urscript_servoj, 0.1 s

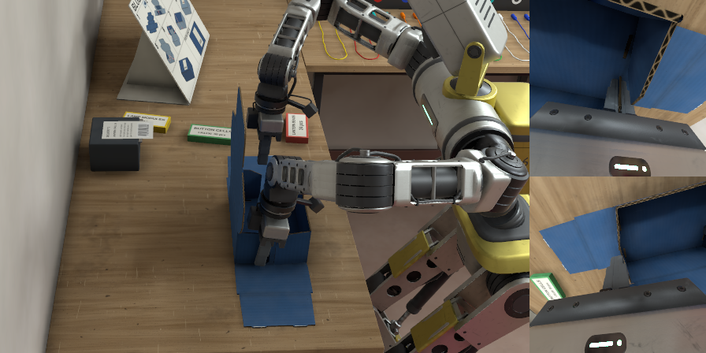R joints 109 39 -108 112 -81 75 -110, 414 -126 101, 8 5 -100, -1 100 5, 0. L joints 109 27 -125 109 -93 58 -98, 434 105 16, 18 0 -98, -2 100 0, 2. Torso joints 292. Base. Camera 595 1378 1093, -10 -82 -57, -99 9 5
servoj([1.9025, 0.6833, -1.8884, 1.9550, -1.4213, 1.3060, -1.9251]) # right
rq_move(255) # right
servoj([1.8959, 0.4675, -2.1832, 1.9021, -1.6215, 1.0147, -1.7173]) # left
rq_move(250) # left
set_torso([0.292])
set_base([0.000, 0.000, 0.0000])

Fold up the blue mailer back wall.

servoj([1.8799, 0.8182, -1.9291, 1.9570, -1.4441, 1.3073, -2.0567]) # right
servoj([1.8773, 0.4615, -2.1923, 1.8852, -1.6326, 1.0015, -1.7280]) # left
rq_move(255) # left
